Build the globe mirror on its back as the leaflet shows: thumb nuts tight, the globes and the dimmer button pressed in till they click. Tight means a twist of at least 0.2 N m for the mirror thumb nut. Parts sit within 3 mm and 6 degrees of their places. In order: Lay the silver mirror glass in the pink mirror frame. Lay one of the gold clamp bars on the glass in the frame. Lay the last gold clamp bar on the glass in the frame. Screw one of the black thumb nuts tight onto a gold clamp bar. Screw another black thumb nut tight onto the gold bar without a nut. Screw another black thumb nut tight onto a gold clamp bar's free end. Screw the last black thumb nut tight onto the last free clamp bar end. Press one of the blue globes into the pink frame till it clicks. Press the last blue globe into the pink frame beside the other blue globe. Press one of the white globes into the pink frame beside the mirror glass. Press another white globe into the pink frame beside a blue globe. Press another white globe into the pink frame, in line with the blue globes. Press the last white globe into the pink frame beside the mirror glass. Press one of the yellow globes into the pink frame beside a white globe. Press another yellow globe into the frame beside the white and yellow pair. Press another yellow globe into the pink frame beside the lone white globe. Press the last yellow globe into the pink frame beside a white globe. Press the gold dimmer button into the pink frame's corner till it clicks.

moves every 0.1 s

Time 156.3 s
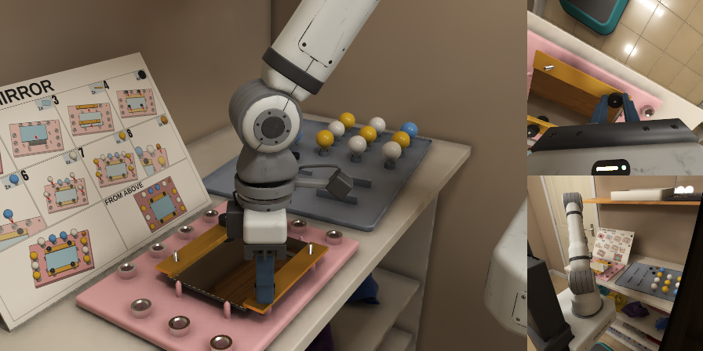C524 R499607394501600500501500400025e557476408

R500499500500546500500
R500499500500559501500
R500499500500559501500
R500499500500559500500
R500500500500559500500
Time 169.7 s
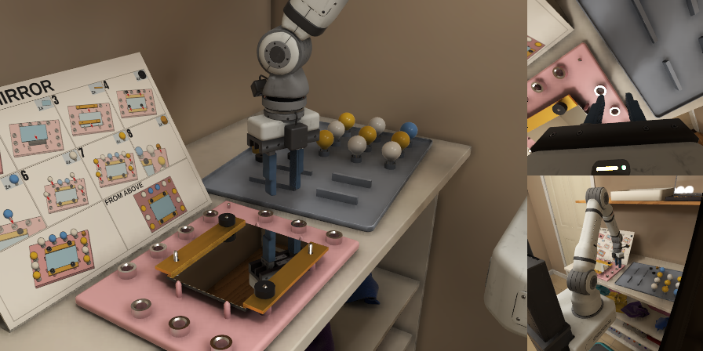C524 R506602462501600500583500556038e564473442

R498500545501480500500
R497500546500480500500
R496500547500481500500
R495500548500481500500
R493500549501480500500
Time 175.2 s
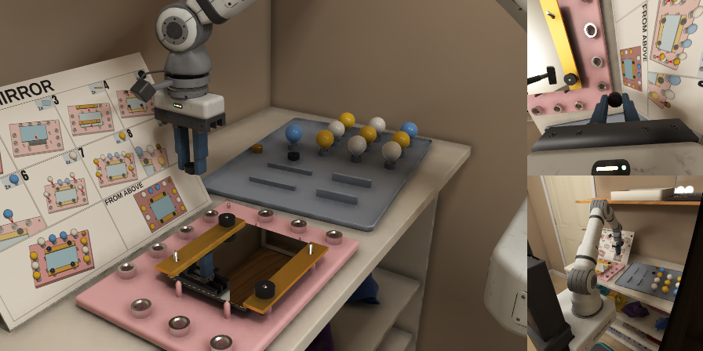C524 R469593458500600500416500555025e547487439

R497486458500480500500
R498486456500481500500
R499485454499481500500
R500485452499481500500
R500488452500481500500
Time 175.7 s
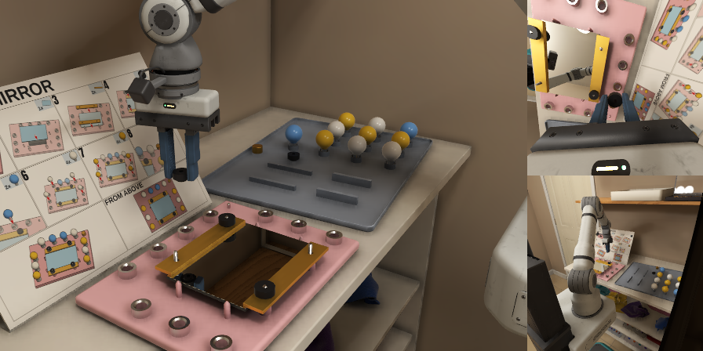C524 R468585435500600500403500523025e550482428

R500492453500481500500
R500501460500484500500
R500510469499489500500
R500519479499495500500
R500525485
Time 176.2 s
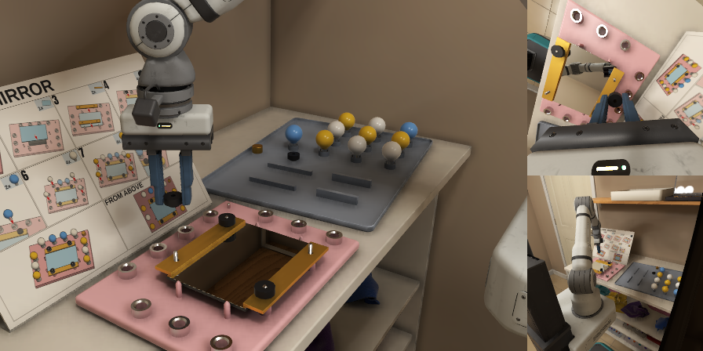C524 R468587417500600500400500499025e549483420

R500528491
R500528496
R500524499
R500519500
R500511499
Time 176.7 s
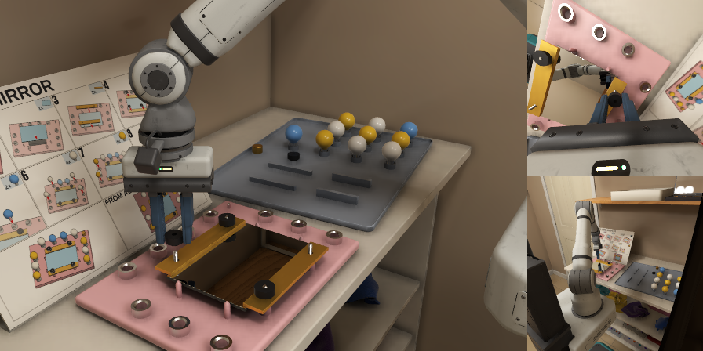C524 R468600414500600500400500500025e544488418

hold
hold
hold
R501501501
R501503500
R500505500
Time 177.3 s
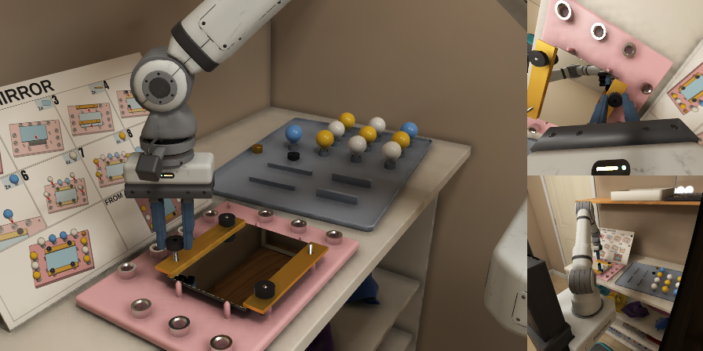C524 R468602414500600500400500500025e544488418

R500505500
R500505500
R500499500
hold
hold
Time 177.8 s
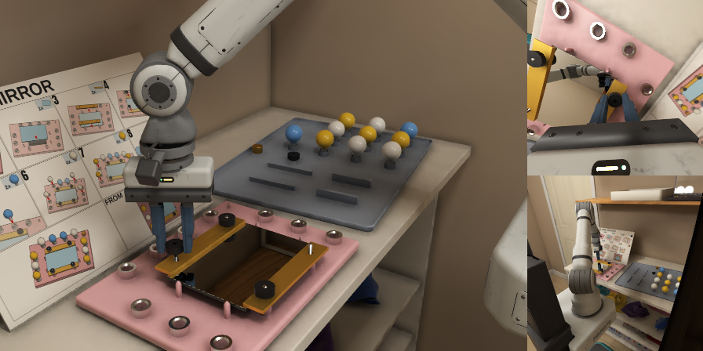C524 R468603414500600500400500500025e543489418

hold
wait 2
R501498500
R500496500
hold
hold
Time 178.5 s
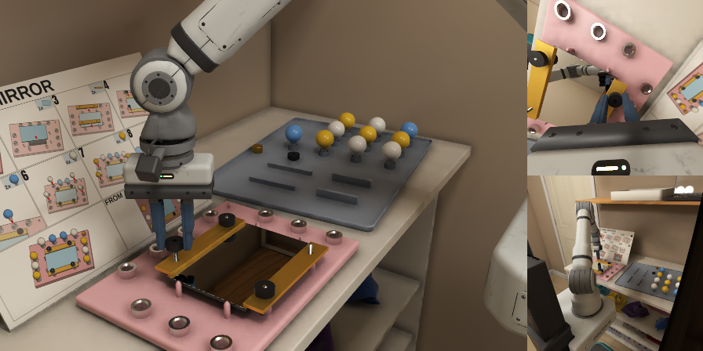C524 R468602414500600500400500500025e543489418

hold
hold
R501502500
R500504500
R500505500
R500505500
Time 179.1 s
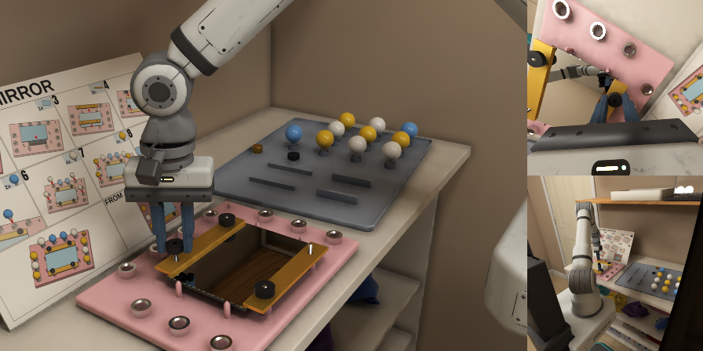C524 R468603414500600500400500500025e543489418

R501504500
R500504500
R500505500
R500505500
hold
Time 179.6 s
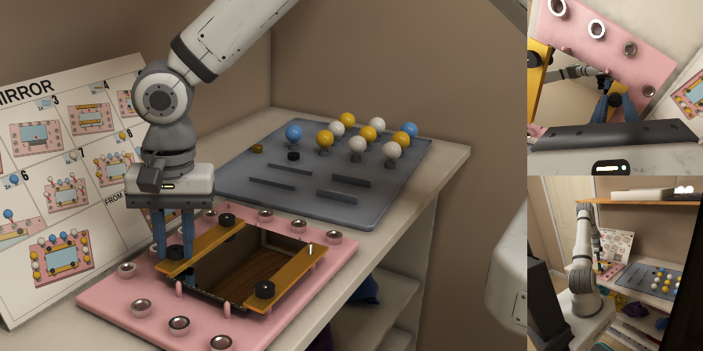C524 R468606414500600500400500500025e542490418

R500500500
hold
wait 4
R501500500500522499500
R501500500500545499500
R501500500500557499500
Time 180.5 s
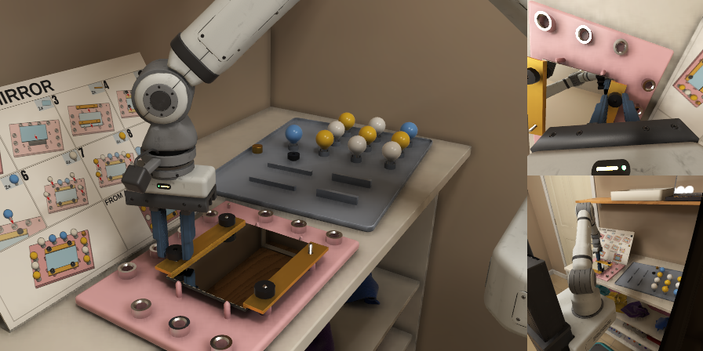C524 R468606414500600500404500529025e542490418

R500500500500557499500
R500500500500557499500
R500500500500557499500
R500500500500557499500
R500500500500557500500
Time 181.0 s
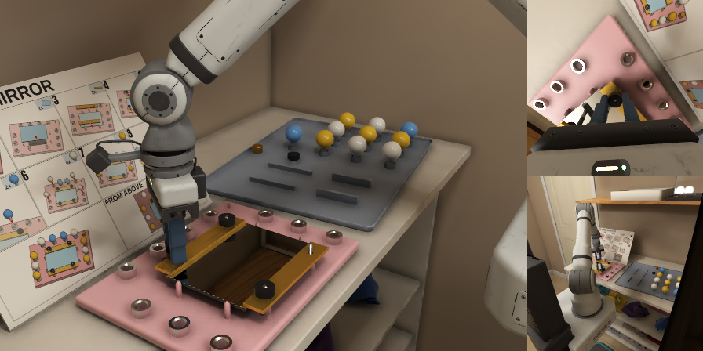C524 R468606414501600501473500596025e542490418

R500500500500558500500
R500500500500558500500
R500500500500557500500
R500500500500557500500
R500500500500558500500
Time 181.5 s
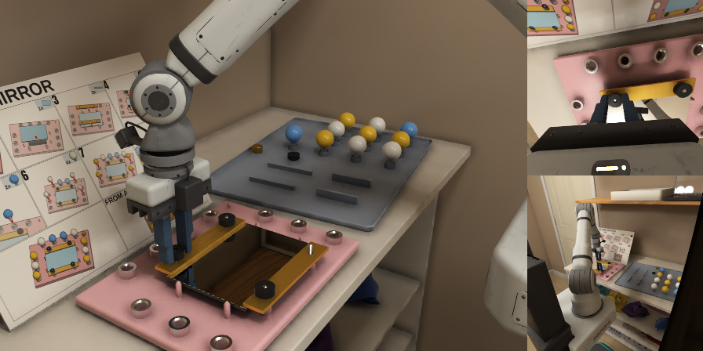C524 R468606414501600500567499574025e542491418

R500500500500558500500
R500500500501557500500
R500500500501557500500
R500500500500557500500
R500500500500558500500
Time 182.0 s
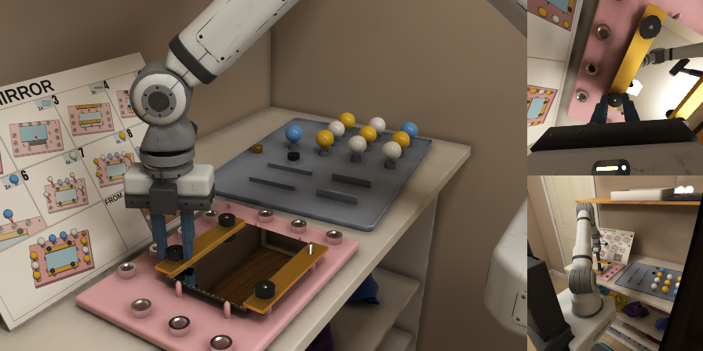C524 R468606414501600500600499493025e542491418

R501500500501558500500
R501500500501557500500
R501500500501557500500
R501500500500554500515
R501500500500535500509
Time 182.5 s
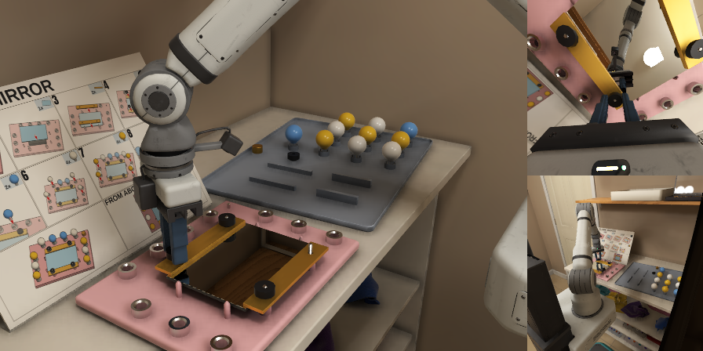C524 R468606414501600500539500408025e542490418

R501500500501515500500
hold
hold
hold
R500500500500478500500
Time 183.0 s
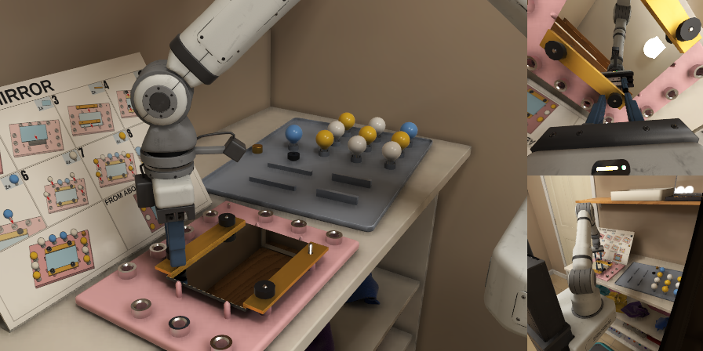C524 R468606414501600501527500404034e542490418

R500500500500456500500
R500500500500445500500
R500500500500445500500
R500500500500444500500
R500500500500444500500
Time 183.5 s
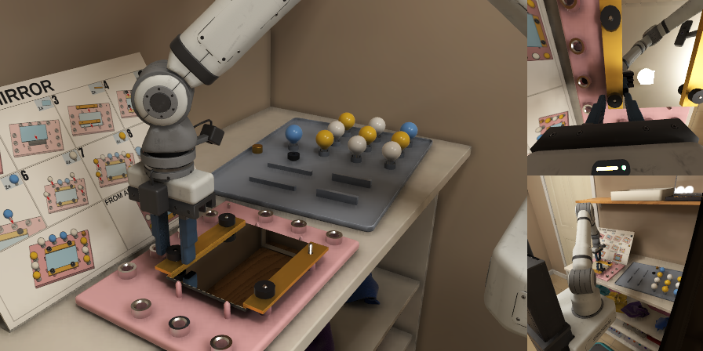C524 R468606414500600501591500459034e542490418

R500500500500445499500
R500499500500445499500
R500500500499445500500
R500500500499444500500
R500500500500444500500
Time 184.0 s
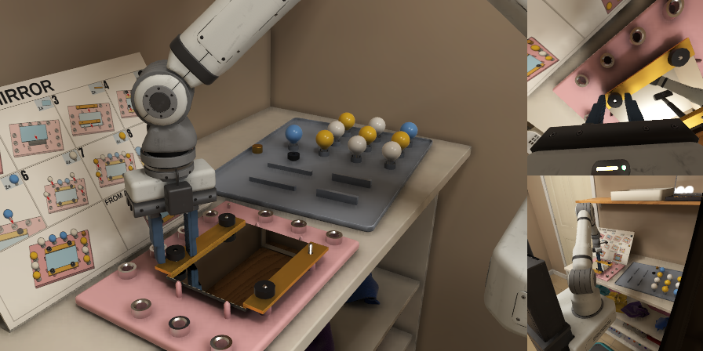C524 R468606414500600500590500543034e542491418

R500500500500445500500
R500500500500445500500
R500500500500445500500
R500500500500444500500
R500500500500444500500
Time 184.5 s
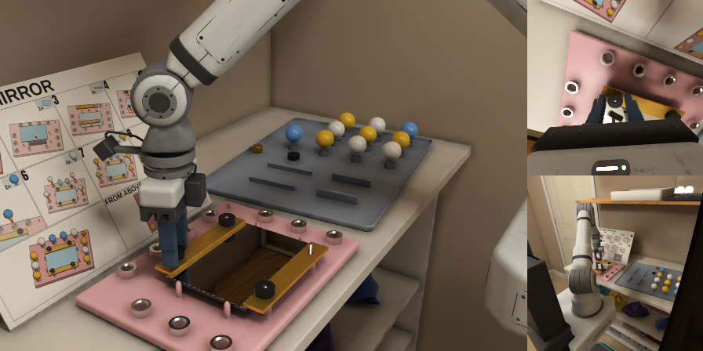C524 R468606414500600500504500600034e542491418

R500499500500445500500
R500500500500445500500
R500500500500445500500
R500500500500444500500
R500499500500444500500
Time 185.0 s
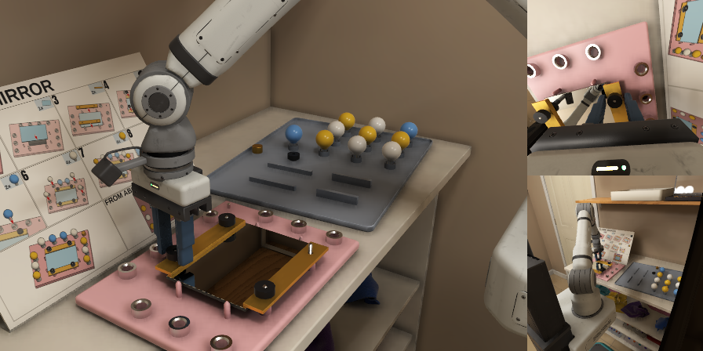C524 R468606414501600500420500560034e542491418

R500500500500445500500
R500500500500445500500
R500500500500445500500
R500500500500444500500
R500500500500444500500
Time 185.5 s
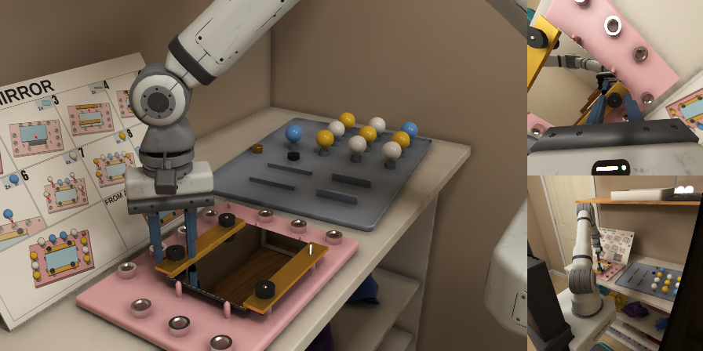C524 R468606414501600500406501467034e541491418

R500500500500445500500
R500500499500445500500
R500500499500445500500
R500500500500448500500
R500499501500466500500
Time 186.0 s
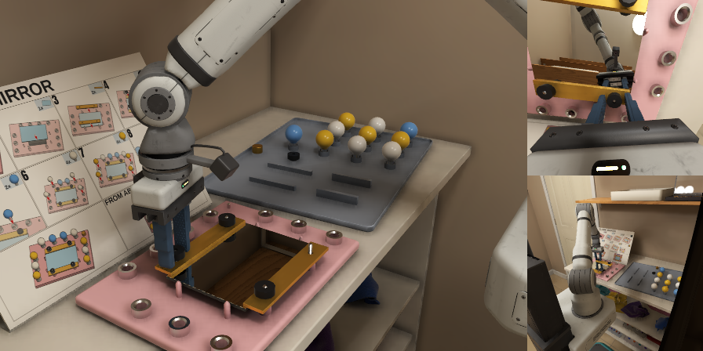C524 R468606414501600501473501404034e541491418

hold
R501500500499498500500
R501500500499500500466
R500500500
hold
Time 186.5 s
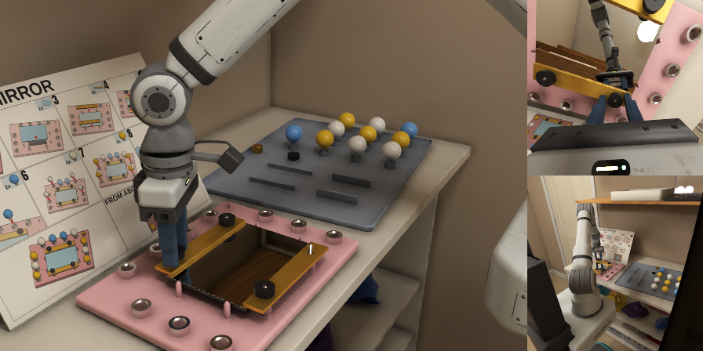C524 R468606414501600500485500401028e542491418

hold
hold
hold
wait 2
R500500500500522500500
R500500500501543500500
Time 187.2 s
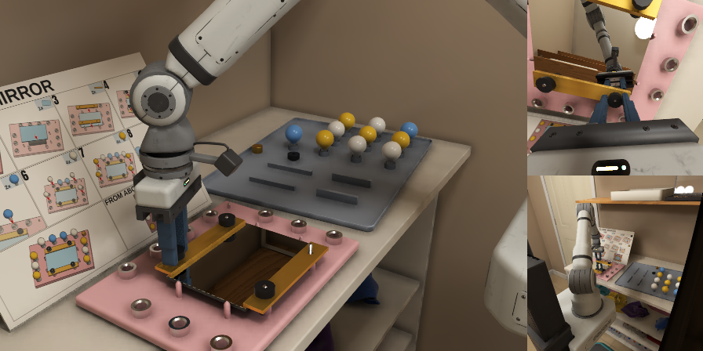C524 R468606414501600500466500406026e542491418

R500500500501555500500
R500500499500555500500
R500500499500555500500
R500500499501555500500
R500500499501556500500
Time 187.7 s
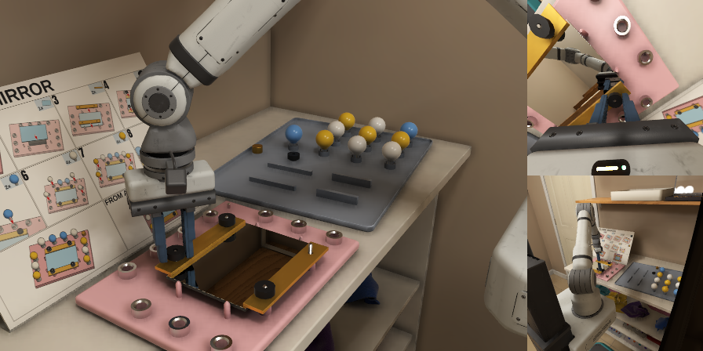C524 R468606414500600501403501474026e542491418

R500500499500556500500
R500500499500555500500
R499500499500555500500
R499500499500556500500
R499500499500556500500
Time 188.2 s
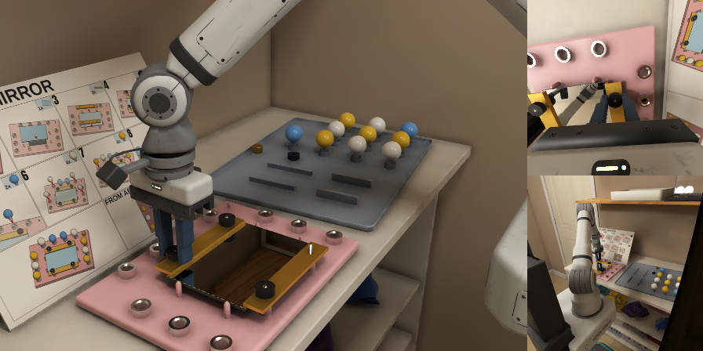C524 R468606414501600501425500566026e542491418

R499500499500555500500
R499500499500555501500
R499500499500556501500
R499500499500556500500
R499500500500555500500
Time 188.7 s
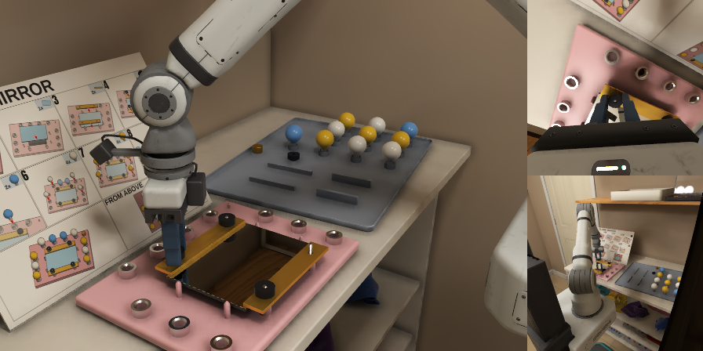C524 R468606414501600500503499600025e542491418

R499500500500555501500
R499500500500556501500
R499500500500556500500
R499500500500555500500
R499500500501555500500
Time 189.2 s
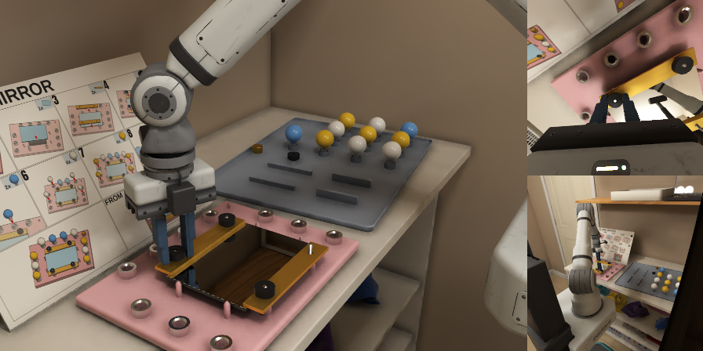C524 R468606414501600500589499545025e542491418

R499500500501555500500
R499500500500556500500
R499500500500556500500
R500500500500556500500
R500500500501555500500
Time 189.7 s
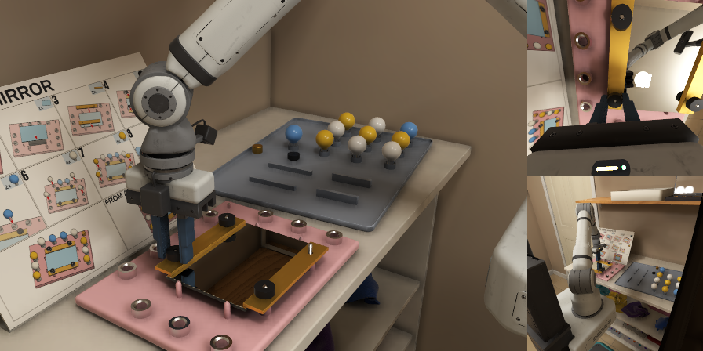C524 R468606414501600500587500451025e541491418

R500500500501555500500
R500500500500555500500
R500500500500552501514
R500500500500534500509
R500500500500514500500
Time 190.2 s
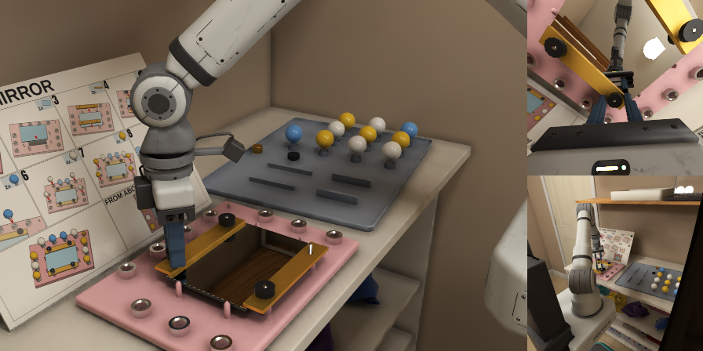C524 R468606414501600500529500404032e541491418

hold
hold
hold
R500500500500477500500
R500500500500454500500
R500500500500441500500
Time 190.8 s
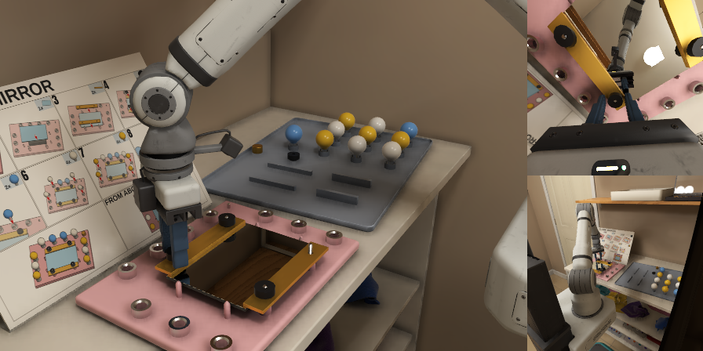C524 R468607414501600500555500416034e541491418

R500500500500441500500
R500500500500441500500
R500500500500441500500
R501500500500440500500
R501500500500440500500
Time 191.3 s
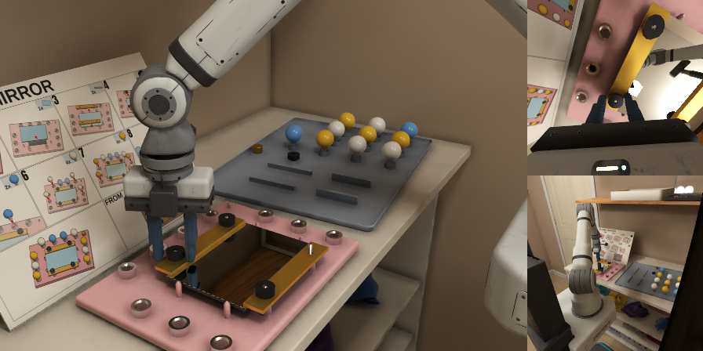C524 R468607414500600501600500494034e541491418

R500499500500441500500
R500499500500441500500
R500500500500441499500
R500500500500441499500
R500500500500441500500
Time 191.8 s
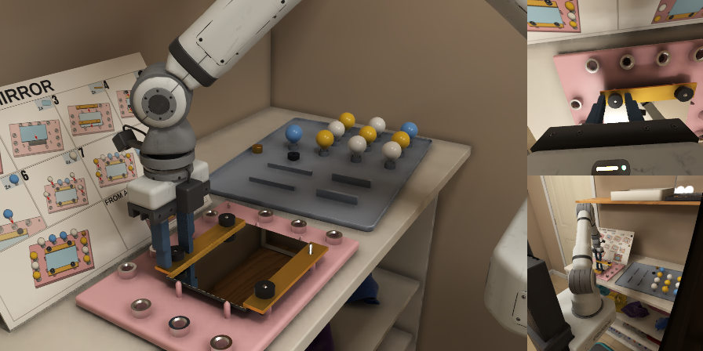C524 R468607414501600501555499584034e541491418

R500500500500440500500
R501500500500440500500
R500500500500441500500
R500499500500441500500
R500499500500441500500
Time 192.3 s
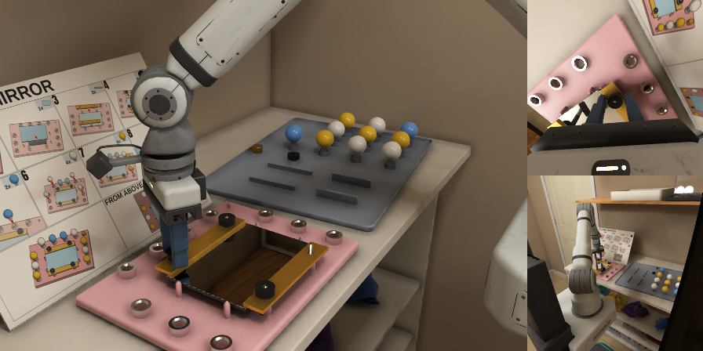C524 R468607414500600500446500584034e542491418

R500500500500441500500
R500500500500441500500
R500500500500440500500
R500500500500440500500
R500500500500441500500
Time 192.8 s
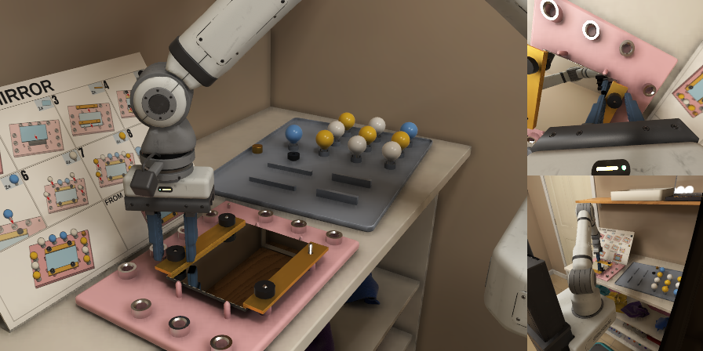C524 R468607414500600500400500496034e541491418

R500500500500441500500
R500499500500441500500
R501499500500441500500
R501500500500441500500
R500500500500444500500
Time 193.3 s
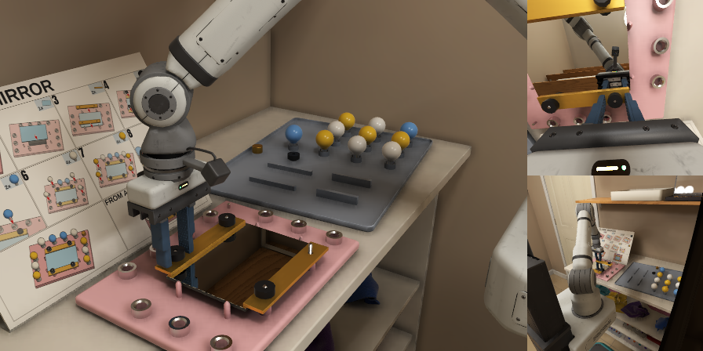C524 R468607414501600500453501412034e541491418

R500500500500464500500
R500500500500485500500
hold
R500500500500500500466
hold
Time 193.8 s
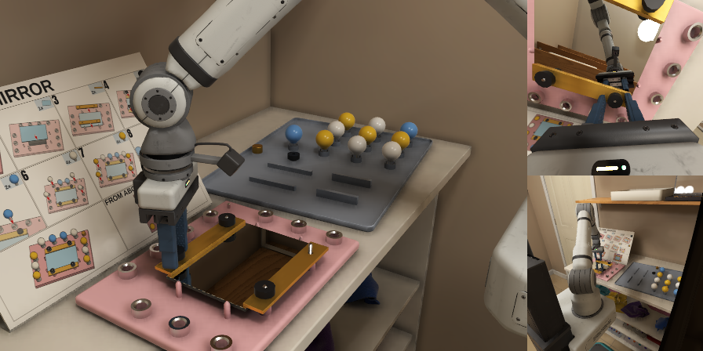C524 R468607414501600501484501401034e541491418

hold
hold
hold
hold
R500499500500523500500
R500499500500547500500
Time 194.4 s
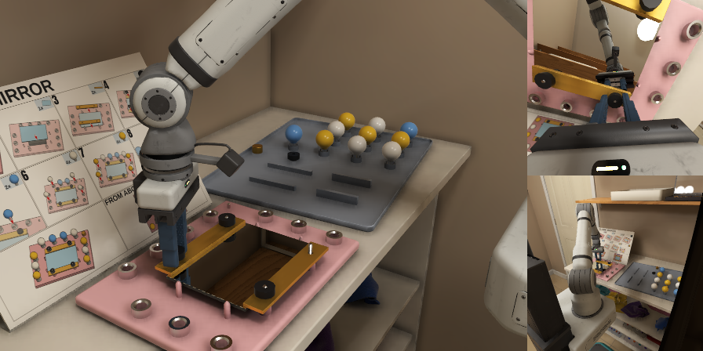C524 R468607414501600501474501403026e541491418

R500499500500559500500
R500499499500559500500
R500499499500559500500
R500499499500559500500
R500499499500559500500
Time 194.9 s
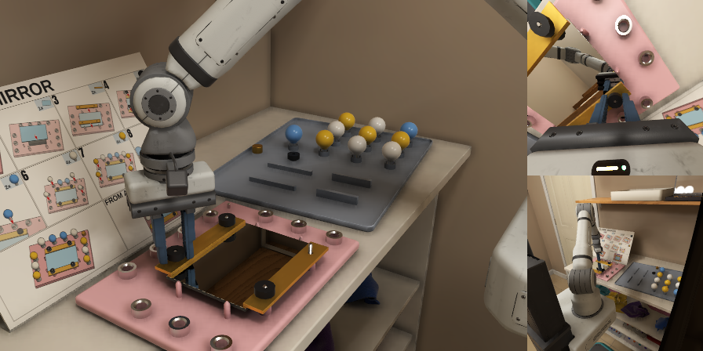C524 R468607414501600500404501473026e541491418

R500499499500559500500
R500499499501559500500
R499500499501560500500
R499500499500560500500
R499500499500559501500
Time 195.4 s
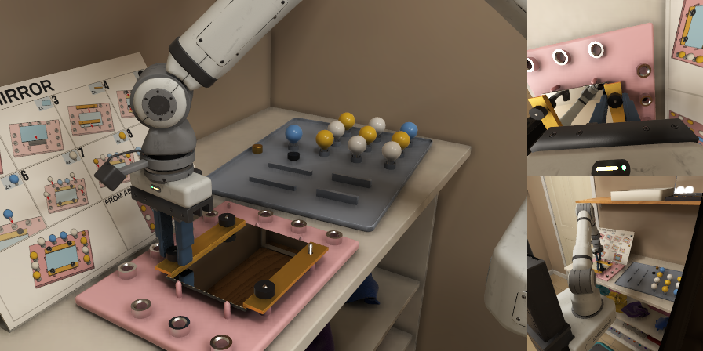C524 R468607414501600501429500570026e541491418

R499500499500559501500
R499500499500559501500
R499500499500559501500
R499500500500560501500
R499500500500560500500
